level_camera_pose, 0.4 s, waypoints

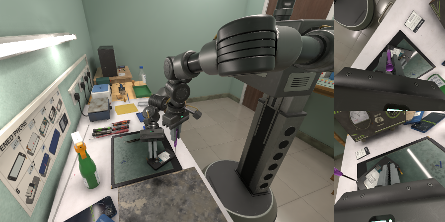R -62 492 492, 9 51 -85, -99 0 -11, 8. L 36 399 508, 0 100 0, -70 0 -71, 16. Camera 521, 0 48 88, 100 0 0
R484623373509551415401500489008 L509600377500600500430500429016

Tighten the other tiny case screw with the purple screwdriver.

R485624373509552415401500489009 L509600378500600500487500401000
